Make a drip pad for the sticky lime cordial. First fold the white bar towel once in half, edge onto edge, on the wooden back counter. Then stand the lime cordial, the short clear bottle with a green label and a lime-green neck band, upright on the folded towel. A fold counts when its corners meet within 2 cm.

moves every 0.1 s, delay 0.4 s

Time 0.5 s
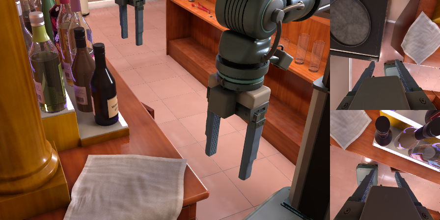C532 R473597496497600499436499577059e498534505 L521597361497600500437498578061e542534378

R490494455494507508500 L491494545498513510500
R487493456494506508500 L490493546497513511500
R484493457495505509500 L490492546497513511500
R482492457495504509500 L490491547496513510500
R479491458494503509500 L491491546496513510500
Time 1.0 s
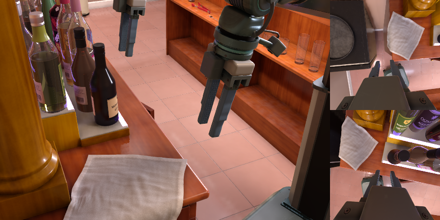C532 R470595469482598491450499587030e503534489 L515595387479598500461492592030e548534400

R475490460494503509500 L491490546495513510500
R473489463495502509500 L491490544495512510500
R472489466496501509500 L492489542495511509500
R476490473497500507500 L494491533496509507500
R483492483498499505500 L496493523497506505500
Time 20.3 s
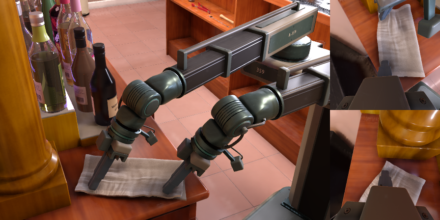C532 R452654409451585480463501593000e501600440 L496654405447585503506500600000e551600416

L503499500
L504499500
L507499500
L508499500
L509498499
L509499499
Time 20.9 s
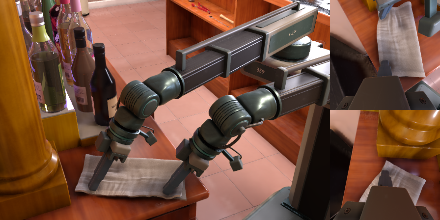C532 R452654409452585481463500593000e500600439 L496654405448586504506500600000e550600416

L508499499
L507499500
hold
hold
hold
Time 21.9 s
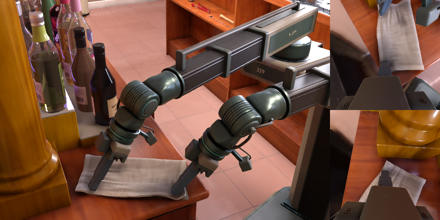C532 R452654409452585481463500593000e500600439 L501654405448585504506500600000e554600416

L501495502500500503500
hold
hold
hold
R500495500e499497500 L501496500e500497499
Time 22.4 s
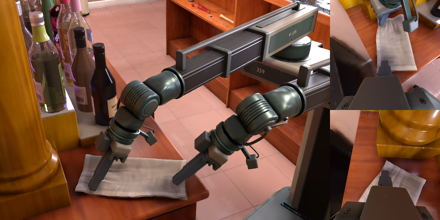C532 R452654409452585481463500593000e500600439 L501648407435576504506500600000e563600418

R500490500e499491500 L501490500e500491499
R501482501e499484500 L500483501e499484500
R501476501e501480501 L501476501e500480500
R501470501e502477502 L501471501e502477500
R501468500e504476502 L501468500e503476499
R501469500e503477502 L501469500e502477499
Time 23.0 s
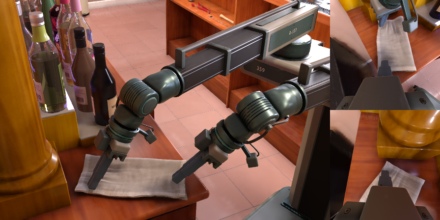C532 R452652409452586481463500593000e500599439 L501646407435576505506500600000e563599418

R501469500e502477501 L501471501e501477500
R501471501e500477501 L500472501e499477500
R501470501e501477501 L500471501e500477500
R500471501e500477500 L501472501e500477499
R501471501e500477500 L501472501e500477500
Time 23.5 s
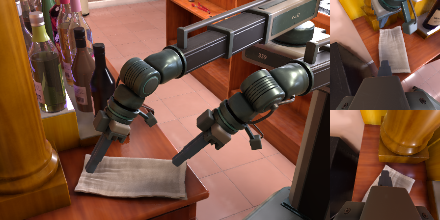C532 R452639409450585481463500593000e501587439 L501633407433574505507500600000e564587418

R501471501e500477500 L501472500e499477499
R501471500e500477500 L501472500e499477499
R501471500e500477500 L501472501e500477499
R501472500e500477500 L501473501e499477500
R501475501e498477500 L501477501e497477500
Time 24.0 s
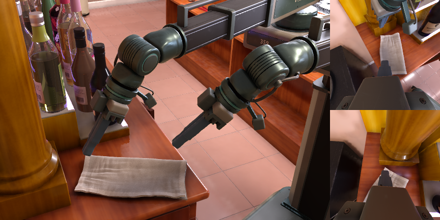C532 R452627409450585481463500593000e501575439 L501620407433574505507500600000e564575418

R501481501e496481499 L501482501e496481499
R500489501e498490500 L500490501e497490499
hold
hold
hold
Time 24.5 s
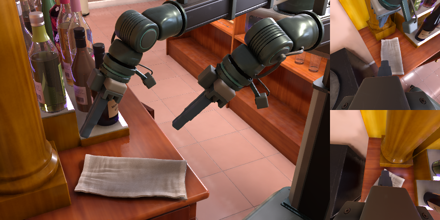C532 R452615409452585481463500593000e500562439 L501608407435576505506500600000e563562418

hold
R499497504500502501540 L506499499
R497496509501505503540 L511499498
R494493517503510506540 L518498497
R492489522504513508540 L524498497
R490487525504515509540 L528498495
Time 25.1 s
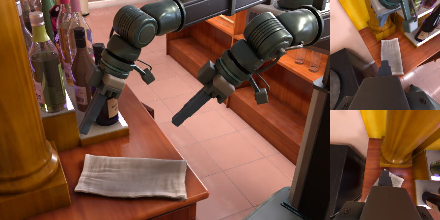C532 R452614409452586481463500593000e500560439 L501607407435576505507500600000e563560418

R489485526503515510540 L529498495
R489483526503515511534 L528499495
R489481526503514512500 L528499495
R489480525502514512500 L528499495
R490478526502513513500 L529499495
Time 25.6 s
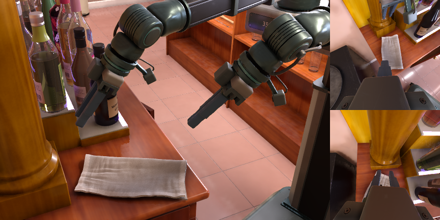C532 R448610418441581495481492598030e502560439 L510607405435576505507500600000e572560418

R490476526502513513500 L528499495
R490474525501512514500 L528499495
R490473525500512515500 L528499495
R490472526500511515500 L528499496
R490471525501511515500 L528499496
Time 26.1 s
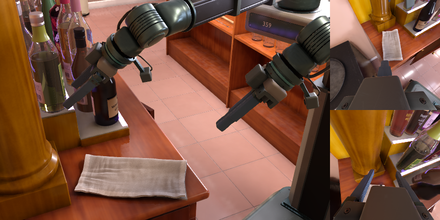C532 R442602431427567515508487599064e505560440 L525607402435576505506500600000e585560416

R490470525500510515500 L528499495
R491470524500509516500 L527499495
R493471522500508515500 L524499496
R495477517500506511500 L519499497
R497485511500503507500 L512499499
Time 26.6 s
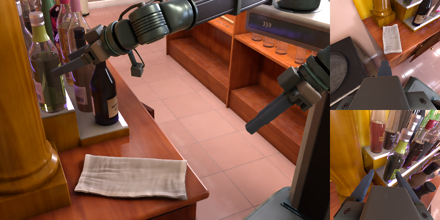C532 R437589444417546531531491595064e506560442 L539607400435576505506499600000e597560415

R498491505500501504500 L506499500
hold
hold
hold
hold
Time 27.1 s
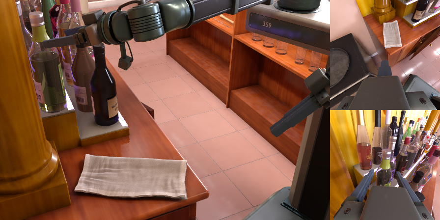C532 R433577453413528542543500590064e504560445 L550607397435576505507499600000e606560414

hold
R501499501
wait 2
R495498505
R487497509
R478497513
R473496516501500501500
R473497516
R476498514
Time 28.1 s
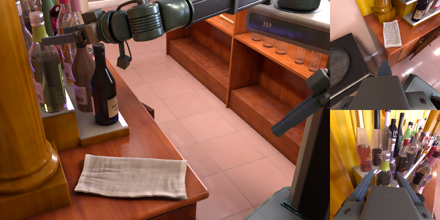C532 R432577454413527542543500590064e504560445 L550607397435576505506499600000e606560414

R483498509
R490498506
R496498503
hold
hold
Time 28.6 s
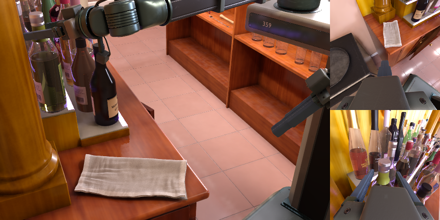C532 R419576461413526542544500590064e492560450 L550607397435576505506499600000e606560414

R501498501500500500460
hold
hold
hold
hold
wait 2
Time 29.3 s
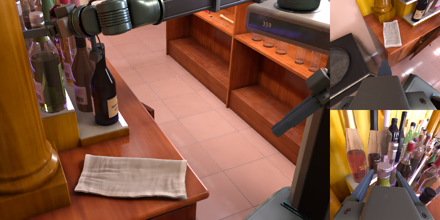C532 R416576462413525542543500590064e490560452 L550607397435576505506499600000e606560414

hold
hold
R501499501499501500495
R501499501499501500490
hold
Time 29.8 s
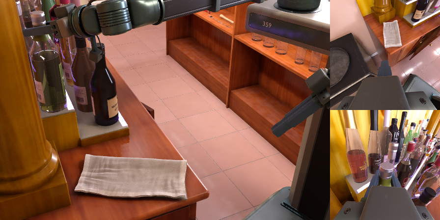C532 R416576462413525542543500590028e490560451 L550607397435576505506499600000e606560414

hold
hold
hold
hold
hold
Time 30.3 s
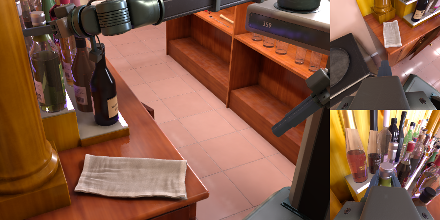C532 R416576462413525543544500590028e489560451 L550607397435576505506499600000e606560414

hold
R501496501 L501497501
R501490501e501492501 L501491501e500492500
R501483501e500485501 L501484501e500485500
R502481501e500484501 L502482501e499484500
R503485501e500490500 L502488501e499490499
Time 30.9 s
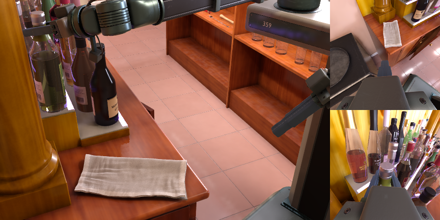C532 R416576462413525543544500590028e489560451 L550607397435576505506499600000e606560414

hold
hold
hold
hold
R505496496
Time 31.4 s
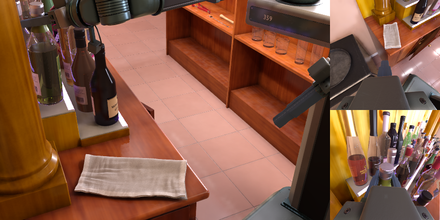C532 R416570462413526543544500590028e489554451 L550602397435576505506500600000e607554415

R508496490
R514497480
R520497471
R526497466500501500500
R530496465500503500500
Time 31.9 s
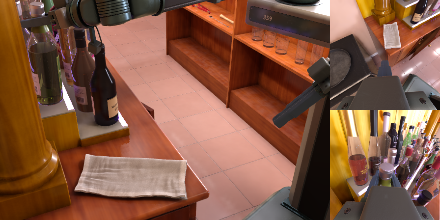C532 R416571461413525543544500590028e490554451 L550602397435576505506500600000e606554414

R533496467500504500500
R536496469499504500500
R540497473499503500500
R542496476500503500500
R543496479500503500500
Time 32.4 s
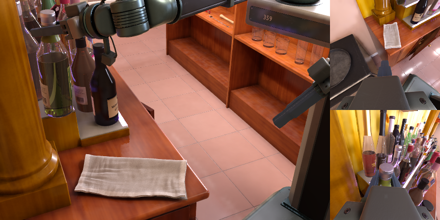C532 R428571445414525545547500588028e498554437 L550602397435576505506499600000e606554414

R543497480500503500500
R544497481
R544497482499502500500
R539497486
R532497488
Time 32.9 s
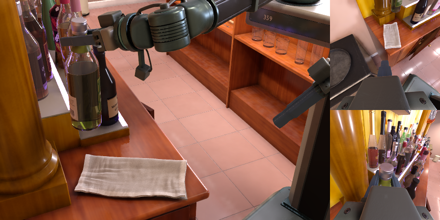C532 R448570431417525550552500586028e513554422 L550602397435576505506499600000e606554415

R523497492
R515497496
R507497499
hold
hold
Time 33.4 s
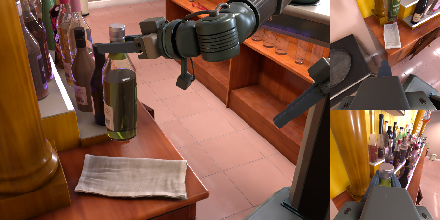C532 R468570423418525552553500585028e530554413 L550602397435576505506499600000e606554415

hold
hold
R501501501e499504499 L501502501e499504499
R501508501e499511499 L501509501e499511499
R501516501e499518499 L501517501e499518499
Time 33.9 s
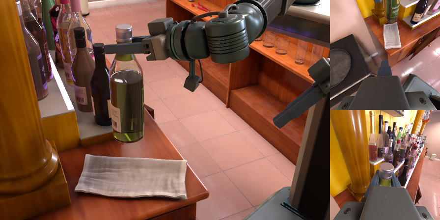C532 R470570422418525552553500585028e533554412 L550602397435576505506499600000e606554414

R501522501e499522499 L501524501e498522500
R502527502e499523499 L501528501e496523500
R502526502e499523499 L501528502e496523500
R501524501e499523499 L501526502e498523500
R501523501e499523498 L501525501e499523499
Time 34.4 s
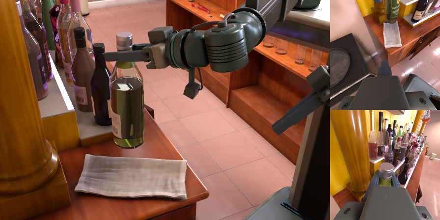C532 R470576422418525552553500585028e533558412 L550607397435576505506499600000e606558414

R501523501e499523498 L501525501e499523499
R501523501e499523499 L501525501e499523499
R501522501e499523498 L501525501e499523499
R502521501e500523498 L501523501e499523499
R502516501e500523498 L501519501e502523500
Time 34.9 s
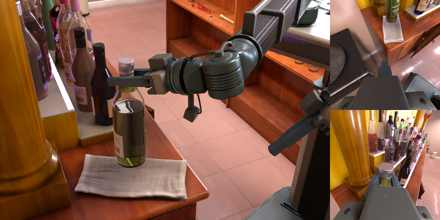C532 R470589422419527551553500585028e533571412 L550621397437577505506499600000e606571414

R501509501e500516498 L501511501e502516500
hold
hold
hold
hold
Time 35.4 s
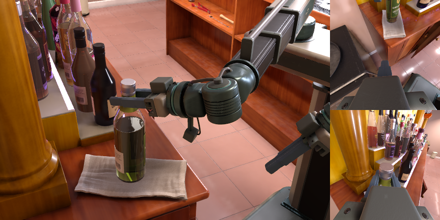C532 R470600422418525552553500585028e533583412 L550632397435576505506499600000e606583414

hold
R502498501
L501500501
R501499501 L501501501
R501500501 L501502501
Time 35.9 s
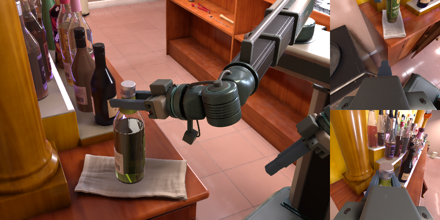C532 R470601422418525552553500585028e533584412 L550632397435576505506499600000e607584414

R501501501 L500503501
R501501501 L500502501
R501501502 L501503501
R501501502 L501503501
R501502501 L501503502
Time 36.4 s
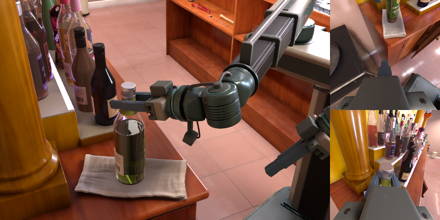C532 R470602422418525552553500585028e533585412 L550633397435576505507499600000e606585414

R501502501 L501503502
R501503501 L501504501
R501496501500500500500e500499499 L500497500e499499499
R500496500
hold
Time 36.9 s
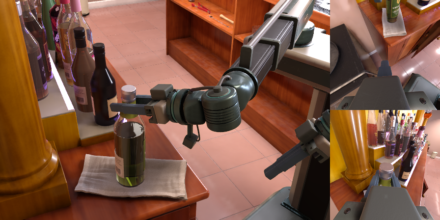C532 R470603422418525552553501585028e533587412 L550635397435576505506499600000e606587414

hold
hold
R501497501500500500500
hold
hold
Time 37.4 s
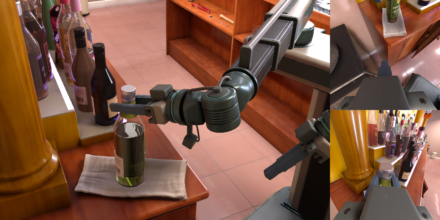C532 R470603422418525552553500584028e533587412 L550635397435576505506499600000e606587414

hold
R501497501
hold
hold
hold
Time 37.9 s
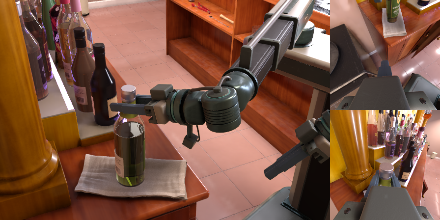C532 R470603422418525552553500584028e533587412 L550635397435576505506499600000e606587414

R501498501500500500516
hold
hold
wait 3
R501499501500500500520
R504499499
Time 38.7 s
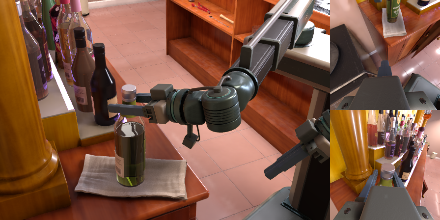C532 R470603422418524552553500584044e533587411 L550635397435576505506499600000e606587414

R509500496499500500500
R516500492
R522499488
R526498485
R527498484
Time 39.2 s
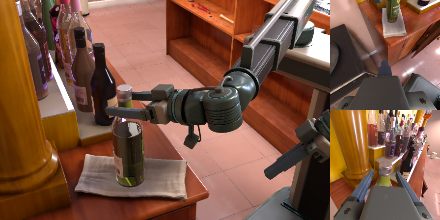C532 R471603421418525552553500585064e533587411 L550635397435576505506499600000e606587414

R528499484
R527499485
R522499487
R516498491
R508498496
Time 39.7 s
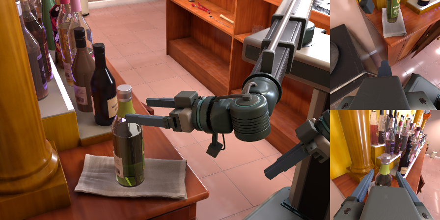C532 R483603414418525552553501585064e543587405 L550635397435576505506499600000e606587414

hold
hold
hold
hold
R501499502
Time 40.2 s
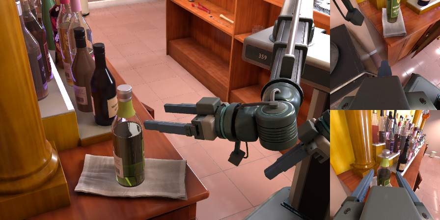C532 R491603408418525552553501585064e551587400 L550635397435576505506499600000e606587414

R501498503
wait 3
L500499501500500500540
L500499501500500500540
L501499502500500500540
L501499502500500500540
L500499501500500500540
L500498501500500500532
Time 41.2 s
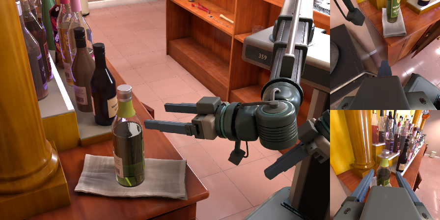C532 R491603409418525552553501585064e551587400 L550635397435576505506499600000e606587414

hold
hold
hold
hold
hold
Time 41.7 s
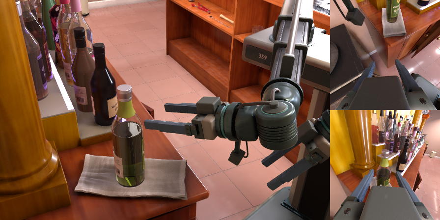C532 R491603409418525552553501585064e551587400 L550635397435576505506499600061e606587414

hold
hold
hold
hold
hold
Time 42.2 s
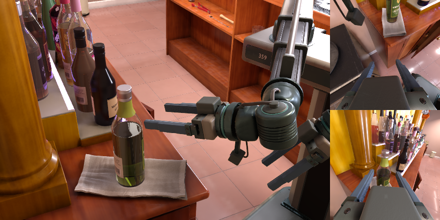C532 R491603409418525552553501584064e551587400 L550635397435576505506499600064e606587414

hold
hold
hold
hold
hold
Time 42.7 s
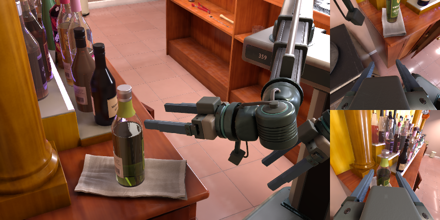C532 R491603409418525552553501584064e551587400 L550635397435576505506499600064e606587414

done
